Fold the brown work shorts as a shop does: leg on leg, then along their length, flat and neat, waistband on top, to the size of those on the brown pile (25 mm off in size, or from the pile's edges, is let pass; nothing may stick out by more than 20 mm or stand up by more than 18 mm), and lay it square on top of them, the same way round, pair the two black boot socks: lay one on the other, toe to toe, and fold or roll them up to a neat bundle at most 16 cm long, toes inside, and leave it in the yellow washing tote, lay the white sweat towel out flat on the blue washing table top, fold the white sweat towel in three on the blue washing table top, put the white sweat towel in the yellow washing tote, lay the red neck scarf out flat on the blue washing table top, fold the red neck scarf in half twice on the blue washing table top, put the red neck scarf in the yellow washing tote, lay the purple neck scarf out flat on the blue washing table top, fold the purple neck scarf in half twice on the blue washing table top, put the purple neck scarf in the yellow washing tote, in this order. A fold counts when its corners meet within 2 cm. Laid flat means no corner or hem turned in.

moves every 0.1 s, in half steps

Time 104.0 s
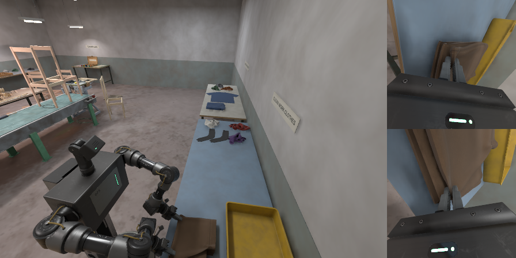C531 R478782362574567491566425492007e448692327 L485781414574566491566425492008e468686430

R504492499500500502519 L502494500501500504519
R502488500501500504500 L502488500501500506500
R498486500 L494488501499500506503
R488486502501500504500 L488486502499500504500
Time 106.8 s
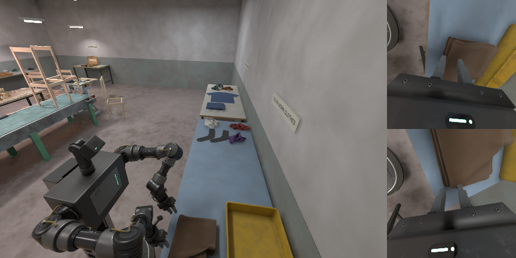C531 R466763364544590494589456488029e446664321 L473763416544590494589456489027e473659452

B504500501
B516500503
B531500506
B544500508
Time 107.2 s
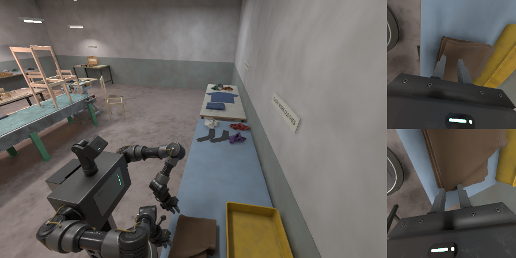C531 R474763364545589495589455490029e453664320 L480763416544589495589455490027e479659452

B553500509
B553500509
B547500509
R494496501500500500500 B536500507
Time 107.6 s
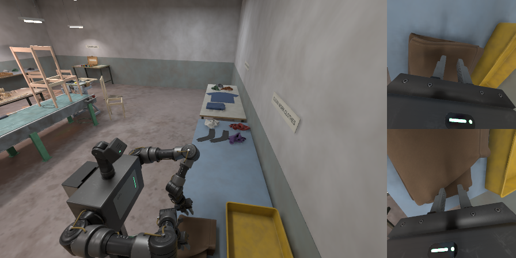C531 R498764362544590496590456492029e476664318 L503764414544590496590456492027e499659451

R492494501 B521500504
hold
hold
hold
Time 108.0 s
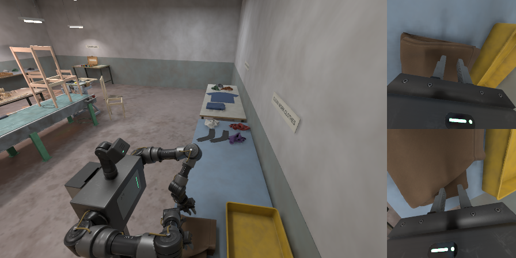C531 R501763363544590496590456492029e482664318 L505763415544590496589456492027e504659451

hold
hold
hold
hold
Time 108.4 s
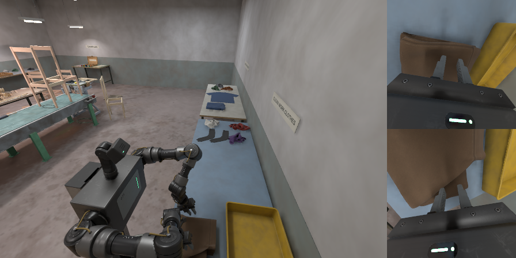C531 R501764362544590496590456492029e482664318 L506764415544590496589456492027e504659451

hold
R500498500 L502498500
R506498501500500502497 L508500499500500502500
R513498504501502506500 L516500497501502506500
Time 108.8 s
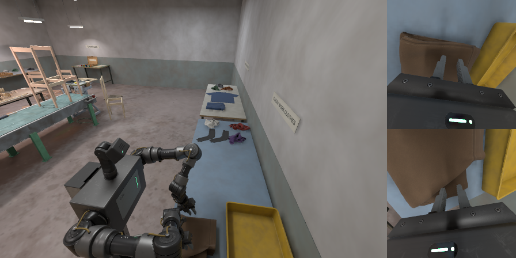C531 R502763362543590496590457492026e482664318 L506763414543590496590457492027e504659451

R517496505501502508497 L522500497501502508496
R524496508502502510500 L530498495502502510500
R530496507502504514496 L533498493500504514492
R536496508503504518500 L543498493501504518500
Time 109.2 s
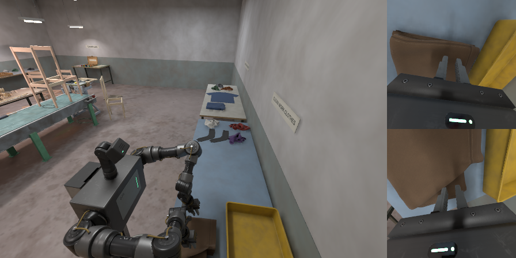C531 R507762364535594496593465489019e482664316 L513763413535594496593465489019e505659459

R542496511503504518497 L549500492503504520497
R547498513501504520500 L553500491503506520500
R549500513501506520496 L554500493501506520496
R551498512503506522500 L554500493501506522500e501502504
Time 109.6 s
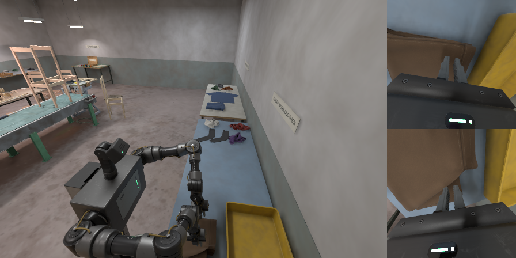C531 R517762367521598497597479485012e482665318 L524763411521598497597479485012e505661464

R551500512503504520500 L554502495501504520500
R552506510503502518500 L554504493503504518500
R552514510503502516500 L550512496503502516500
R552520510502502514500 L548520498502500514500
